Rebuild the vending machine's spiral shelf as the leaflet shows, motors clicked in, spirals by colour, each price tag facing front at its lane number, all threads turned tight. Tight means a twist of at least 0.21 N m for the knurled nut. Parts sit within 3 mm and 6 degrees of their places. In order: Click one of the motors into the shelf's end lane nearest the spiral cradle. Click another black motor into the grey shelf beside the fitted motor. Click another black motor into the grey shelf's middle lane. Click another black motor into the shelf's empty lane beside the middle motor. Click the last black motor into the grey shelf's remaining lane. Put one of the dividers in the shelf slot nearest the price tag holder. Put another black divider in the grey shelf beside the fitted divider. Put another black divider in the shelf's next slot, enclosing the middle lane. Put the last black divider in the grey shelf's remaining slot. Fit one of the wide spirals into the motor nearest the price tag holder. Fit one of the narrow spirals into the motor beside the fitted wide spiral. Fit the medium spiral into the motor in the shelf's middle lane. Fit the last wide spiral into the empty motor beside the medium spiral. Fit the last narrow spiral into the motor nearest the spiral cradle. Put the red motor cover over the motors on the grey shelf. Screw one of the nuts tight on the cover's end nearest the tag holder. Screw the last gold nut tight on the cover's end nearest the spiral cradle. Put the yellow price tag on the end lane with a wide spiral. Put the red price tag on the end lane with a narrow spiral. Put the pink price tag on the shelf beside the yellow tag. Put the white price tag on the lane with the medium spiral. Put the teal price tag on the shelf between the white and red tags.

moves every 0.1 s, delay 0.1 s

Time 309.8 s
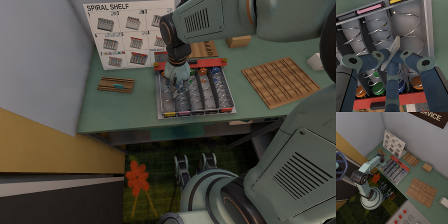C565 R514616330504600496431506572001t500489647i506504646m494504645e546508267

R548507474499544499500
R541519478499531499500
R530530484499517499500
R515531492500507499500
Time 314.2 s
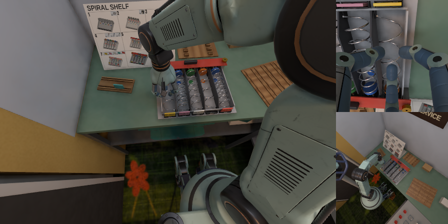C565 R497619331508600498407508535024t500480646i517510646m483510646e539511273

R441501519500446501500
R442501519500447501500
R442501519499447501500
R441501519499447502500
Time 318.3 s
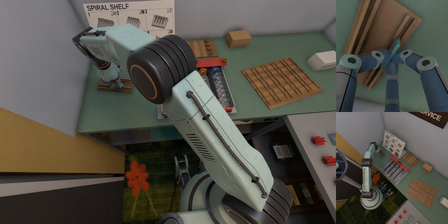C565 R437637352501600507489507401001t500488646i506504646m494504646e500549294

R503467500
R508460498500503500500
R525463492500513500500
R544471487500524500500
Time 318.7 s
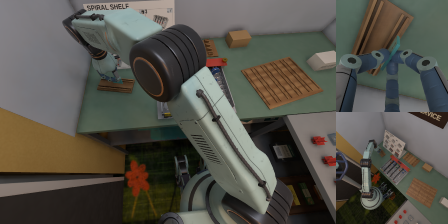C565 R443621351501600507480507402001t500488646i505504646m494504646e506539291

R554482485500535500500
R557491484499543500500
R557497484499546500500
R558499483499546499500
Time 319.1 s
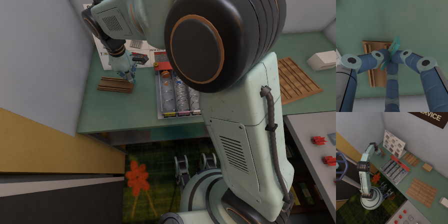C565 R463616345503600505435506424001t500488646i505504646m494504646e518526285

R558500483499546499500
R557501484499546499500
R558501484499546499500
R558500483499546499500
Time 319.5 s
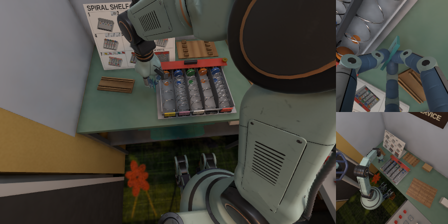C565 R488616338505600502402505482001t500488646i505504646m494504646e532515278

R557500484500546499500
R557501484500546499500
R558501483499546499500
R557500483499546499500
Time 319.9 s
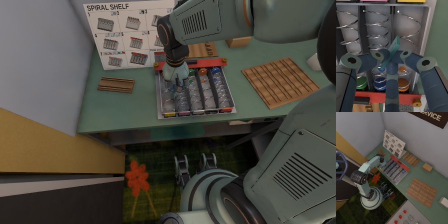C565 R513616331505600498413505548001t500488646i505504646m494504646e545509269

R557500484499546499500
R557501484499545499500
R558504484499541499500
R557509484500536499500
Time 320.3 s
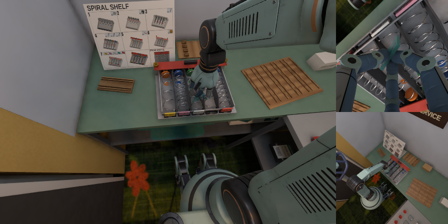C565 R538617324501600494462506592001t500488646i505504646m494504646e552505259

R544520487500524499500
R529531492500511499500
R514531497
R504524499500501499500
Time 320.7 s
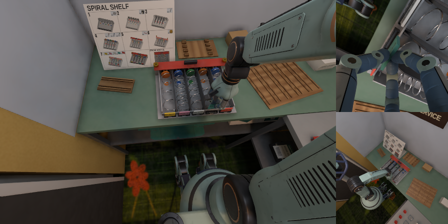C565 R555626319500600494491506599001t500488646i505504646m494504646e554504258

R500514499
hold
hold
hold
R501505501499500501500
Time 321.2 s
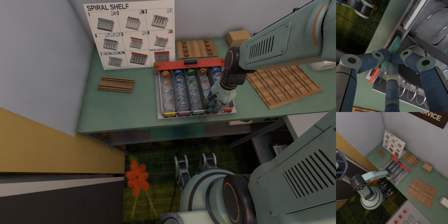C565 R555631319500600494491506599001t500488646i505504646m494504646e554506263

R501511502498500502500
R501513502
R500512500
R500507499
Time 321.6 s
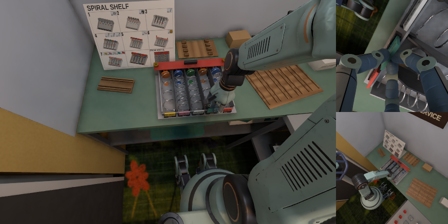C565 R555635319499600492491508599001t500488646i505504646m494504646e554507267

R500503500
hold
hold
Rt500510495i489493493m511493493
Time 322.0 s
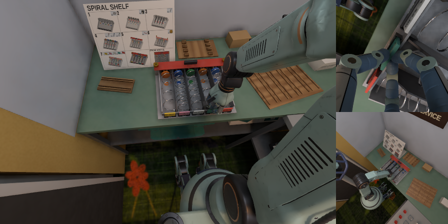C565 R555637319499600492491507599001t500488646i505504646m494504646e554508269

Rt500503499i496498498m504498498
Rt500499500i501500500m499501500
Rt500497500i503501500m497501500
Rt500496499i503502499m497502499
hold
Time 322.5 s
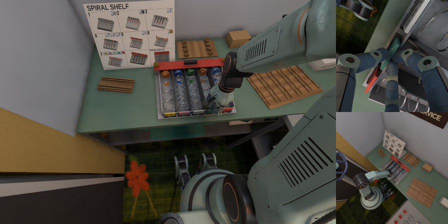C565 R555637319499600492491507599007t500484647i508505646m492505646e554508269

Rt500499500i504502500m496502500
Rt500502500i504502501
Rm497501501
Rt500501500i502501501
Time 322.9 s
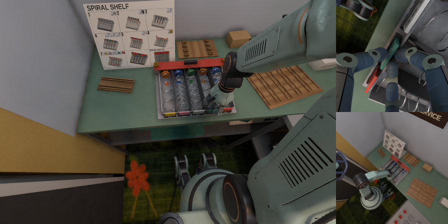C565 R555637319499600492491507599013t500485646i512508646m488507646e554508269

hold
hold
R500490500i501500500
R500479500500499500500m499500500
R500466500500498500500
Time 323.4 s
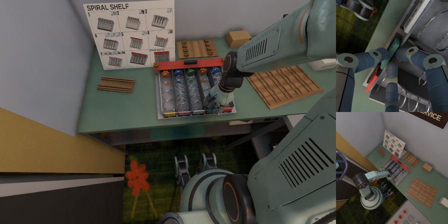C565 R555636319499600492491507599014t500485646i513508646m487507646e554507267

R499456501500494500500t500494500i506503500m494503500
R498447501501481500500t500482500i516509500m484509500
R496441501502467500500t500474500i523513500m477514500
R491439502502460501500
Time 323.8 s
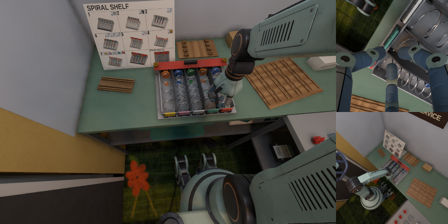C565 R555614320500600494471506596036t500473646i522513646m478512646e554502249

R486440504502458501500t500489500
R476447508502458501500
R467459510502460502500
R468483509501471502500
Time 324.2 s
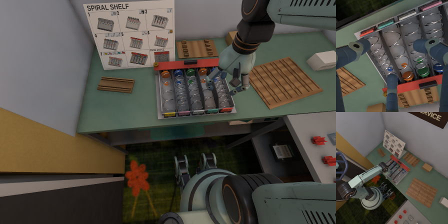C565 R549592321502600498426502567069t500457646i537521646m463521646e555502241

R475504507500483501500
R486509505500492501500
hold
hold
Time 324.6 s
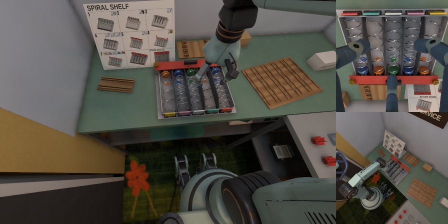C565 R538589324501600500409501542070t500457647i537521646m463522646e556502243

hold
R481502502500504500500t500505500i496498500m504497500
R462504505500509500500
R449511507500516500500t500505500i496498500m504497500
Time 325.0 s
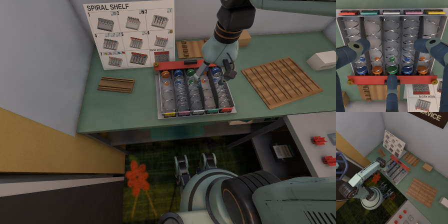C565 R535589325500600500410500544068t500458647i536521646m463521646e556502245

R443521508500523500500t500505500i496497500m504498500
R446533507501526500500t500505500i496497500m504498500
R454544506501527500500t500505500i496497500m504498500
R467553504500526501500t500505500i496498500m504498500
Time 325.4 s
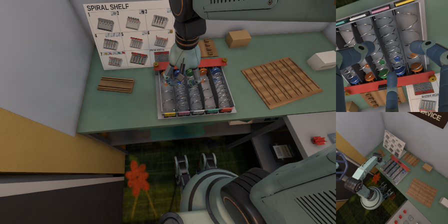C565 R510600328501600500431501572054t500466647i531517646m469518646e549505261

R478558503500525501500t500505500i496498500m504498500
R488552502501518501500t500505500i496498500m504498500
R495542500501511501500t500505500i496498500m504498500
R499524499501505501500t500505500i496498500m504498500
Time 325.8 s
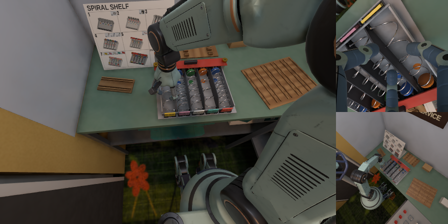C565 R502621329501600499455501589045t500471647i527515646m473516646e542510270

Rt500505500i496498500m504497500
Rt500505500i496498500m504497500
Rt500505500i496498500m504497500
Rt500505500i496498500m504498500
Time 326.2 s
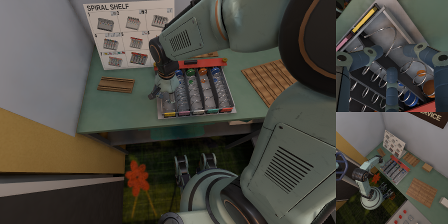C565 R501627329500600500459500591033t500478647i522513646m478513646e540511273

Rt500505500i496498500m504498500
Rt500505500i496497500m504498500
Rt500505500i496497500m504498500
Rt500505500i496497500m504498500
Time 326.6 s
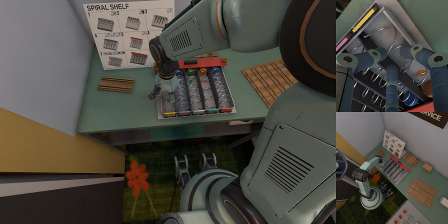C565 R501627329500600500459500591022t500484647i518510647m482510647e540511273

Rt500505500i496498500m504498500
Rt500505500i496498500m504497500
Rt500505500i496498500m504497500
Rt500505500i496498500m504497500
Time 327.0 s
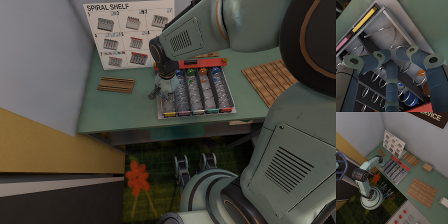C565 R501627329500600500459500591009t500491647i513507647m487507647e540511273

Rt500504500i495497500m505498500
Ri495497500m505498500
Ri495497500m505497500
Ri494497499m505497499
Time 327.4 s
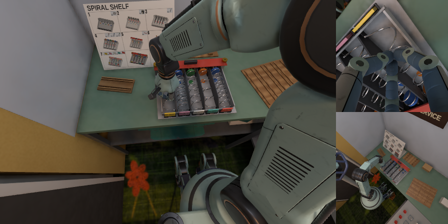C565 R501627329500600500459500591002t500495647i509505647m491505647e540511273

Rt500505497i494497496m506496496
Ri494497496
hold
Rt500505498
Ri495496497
R500505500
